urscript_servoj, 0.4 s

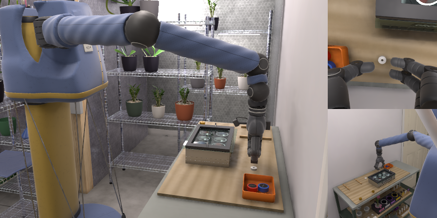R joints 93 31 -115 61 -70 13 35, 964 -366 58, 0 0 -100, 6 100 0, 33, tips 0 -29 159, 15 27 160, -15 27 160. Torso joints 752. Base. Camera 870 -1510 551, -21 94 -26, 98 22 -1
servoj([1.6278, 0.5411, -2.0114, 1.0658, -1.2260, 0.2324, 0.6112])
rq_move(200)
set_thumb([0.000, -0.029, 0.159])
set_index([0.015, 0.027, 0.160])
set_middle([-0.015, 0.027, 0.160])
set_torso([0.752])
set_base([0.000, 0.000, 0.0000])

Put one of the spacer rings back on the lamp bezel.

servoj([1.5885, 0.5284, -2.0105, 1.0348, -1.1989, 0.2223, 0.6015])
set_thumb([0.000, -0.028, 0.158])
set_base([0.000, 0.000, -0.0001])
